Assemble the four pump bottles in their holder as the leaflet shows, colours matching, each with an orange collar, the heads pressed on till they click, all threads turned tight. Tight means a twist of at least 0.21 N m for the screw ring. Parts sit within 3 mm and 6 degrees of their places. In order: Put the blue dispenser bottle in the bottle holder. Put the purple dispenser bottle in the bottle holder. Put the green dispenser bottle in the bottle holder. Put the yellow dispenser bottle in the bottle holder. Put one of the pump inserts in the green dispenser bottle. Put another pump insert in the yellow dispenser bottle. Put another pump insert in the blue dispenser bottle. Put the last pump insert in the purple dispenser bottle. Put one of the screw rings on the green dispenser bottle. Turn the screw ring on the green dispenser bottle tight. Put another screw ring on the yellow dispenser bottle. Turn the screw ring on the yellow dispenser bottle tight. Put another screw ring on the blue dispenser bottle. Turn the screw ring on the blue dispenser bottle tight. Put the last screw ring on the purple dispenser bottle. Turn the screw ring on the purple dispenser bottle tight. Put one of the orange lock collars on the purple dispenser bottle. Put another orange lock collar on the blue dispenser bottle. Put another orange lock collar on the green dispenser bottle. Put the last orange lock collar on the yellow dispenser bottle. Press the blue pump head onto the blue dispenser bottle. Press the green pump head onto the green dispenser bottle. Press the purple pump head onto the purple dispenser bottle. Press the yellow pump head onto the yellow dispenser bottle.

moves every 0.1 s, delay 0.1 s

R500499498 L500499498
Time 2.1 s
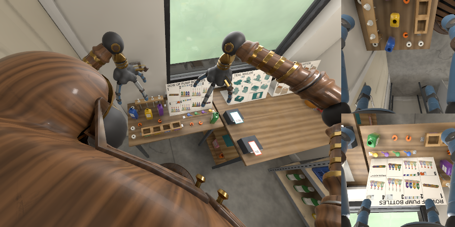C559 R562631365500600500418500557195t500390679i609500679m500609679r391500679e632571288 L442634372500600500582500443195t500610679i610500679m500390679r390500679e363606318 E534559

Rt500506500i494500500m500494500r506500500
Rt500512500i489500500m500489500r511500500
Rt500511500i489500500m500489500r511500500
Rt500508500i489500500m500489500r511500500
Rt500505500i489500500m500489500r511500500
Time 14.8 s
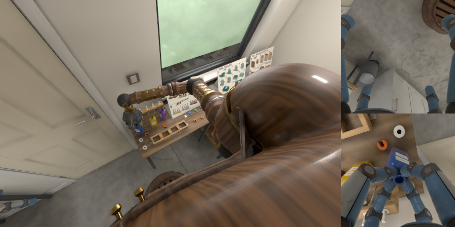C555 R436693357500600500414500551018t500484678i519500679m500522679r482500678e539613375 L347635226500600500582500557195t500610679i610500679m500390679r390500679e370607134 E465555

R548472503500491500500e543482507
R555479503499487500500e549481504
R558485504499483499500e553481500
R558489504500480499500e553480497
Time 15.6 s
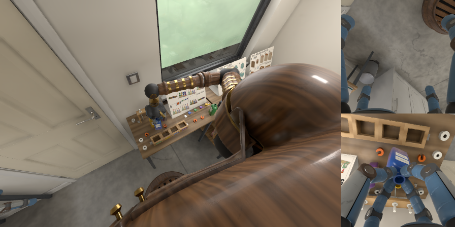C555 R479678360499600500400499508018t500484678i519500679m500522679r482500678e583597374 L347635226500600500582500557195t500610679i610500679m500390679r390500679e370607133 E465555

R556507503500488499500e550483478
R550510503500491499500
R537513502499494499500
R523513502
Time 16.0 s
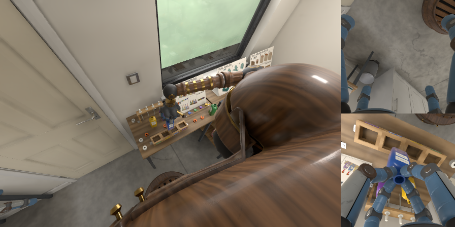C555 R503682361500600500401500488018t500484678i519500679m500522679r482500678e605590364 L347635226500600500582500557195t500610679i610500679m500390679r390500679e369608134 E465555

R510508501500499500500
hold
Rr511501494
R501499499
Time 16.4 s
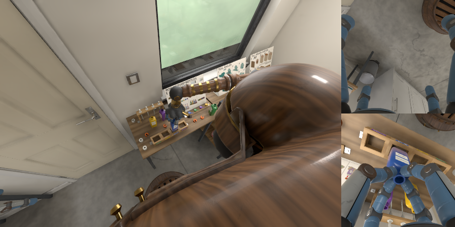C555 R509686362500600500401500486018t500484678i519500679m500522679r482500678e610590361 L347636226500600500582500557195t500610679i610500679m500390679r390500679e369607134 E465555

R501500499
R502505500500499500500
R503510500499497501500
R502513500
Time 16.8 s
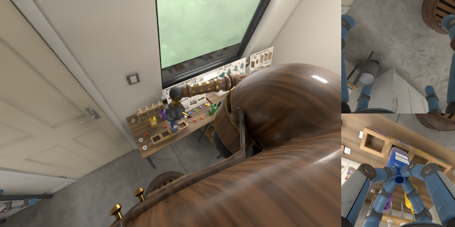C555 R509686362500600500401500485018t500484678i519500679m500522679r482500678e610590361 L347636226500600500582500557195t500610679i610500679m500390679r390500679e369607134 E465555

R501515499
R501516499
R501516500500500500500
R501513499
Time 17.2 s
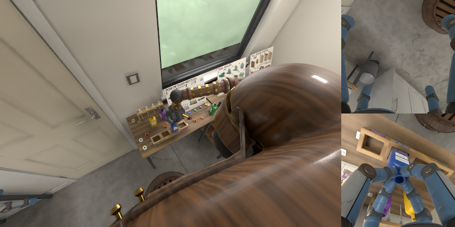C555 R509693362499600499401499483018t500484678i519500679m500522679r482500678e610594360 L347636226500600500582500557195t500610679i610500679m500390679r390500679e369607134 E465555

R501508499
R501503499i488499494
R501501499
hold
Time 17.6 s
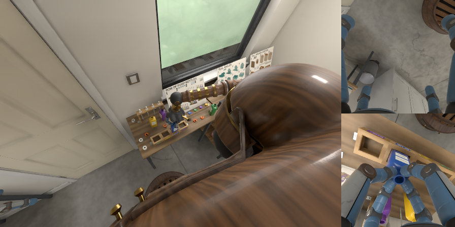C555 R509697362499600498401499483018t500484678i519500679m500522679r482500678e610596359 L347636226500600500582500557195t500610679i610500679m500390679r390500679e369607134 E465555

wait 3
R500500500
hold
R500500499
hold
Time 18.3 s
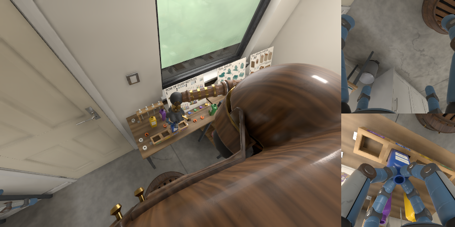C555 R509697362499600499401499483018t500484678i519500679m500522678r482500678e609597359 L347636226500600500582500557195t500610679i610500679m500390679r390500679e369607134 E465555

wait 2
Rt500504498i494500497m500494497r505501497
Rt500499500i499500500m500499500r501500500
R501500499500499500500i501500500m500501500r499500500
R501498499t500499500i502500500m500502500r499500500
R501490500t500498500i502500500m500502500r498500500
R500482501500499500500t500497500i503500500m500503500r497500500
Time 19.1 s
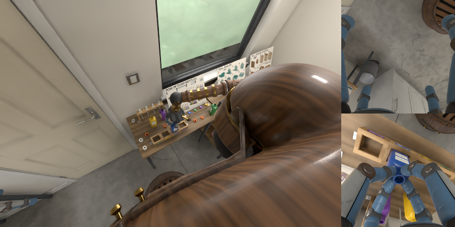C555 R509697362499600498402499482022t500482679i521500679m500523679r480500679e609596359 L347636226500600500582500557195t500610679i610500679m500390679r390500679e369607134 E465555

R495480506500496500500t500490500i508500500m500508500r492500500
R489482514500491500500t500486500i513500500m500513500r487500500
R480485526500481500500t500486500i513500500m500513500r486500500
R472488536501471500500t500491500m500507500
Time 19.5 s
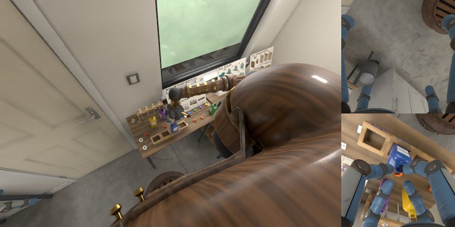C555 R507690364499600499403499478034t500475679i526500679m500528679r475500679e607591363 L347635226500600500582500557195t500610679i610500679m500390679r390500679e369607134 E465555

R469491540501464501500m500502500e464476527
R469495540501462501500
R470498539501466500500
R472502537501473500500
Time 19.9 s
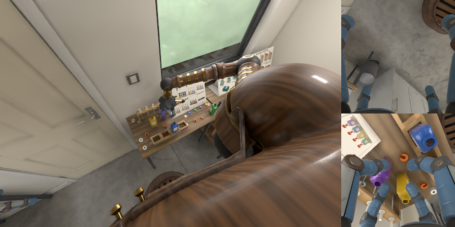C556 R494686382500600499427499431055t500463679i537500679m500537679r463500679e592581374 L347635226500600500582500557195t500610679i610500679m500390679r390500679e369607134 E465555

R478506529501482501500
R487509518501491501500e482504506
R495506508
hold
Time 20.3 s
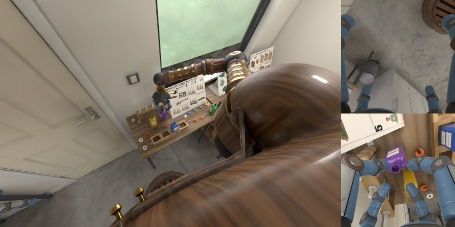C556 R484688394500600499450499413055t500463679i537500679m500537679r463500679e580581379 L347635226500600500582500557195t500610679i610500679m500390679r390500679e370607133 E465555

R502499499501500501500
hold
R501501500t500503500i497500500m500498500r503500500
R501508500t500505500i495500500m500495500r505500500
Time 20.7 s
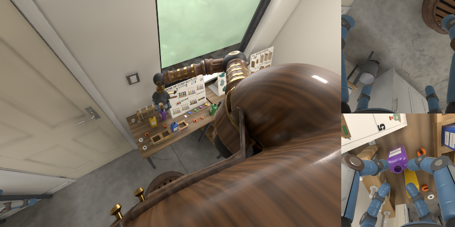C555 R483688395500600500451500413055t500463679i537500679m500537679r463500679e580581379 L347635226500600500582500557195t500610679i610500679m500390679r390500679e370607133 E465555

R501514499t500505500i495500500r505500500
R501517499501500500500t500505500i494500500m500495500r505500500
R501517499t500505500i494500500m500495500r505500500
R502514499t500505500i494500500m500495500r505500500
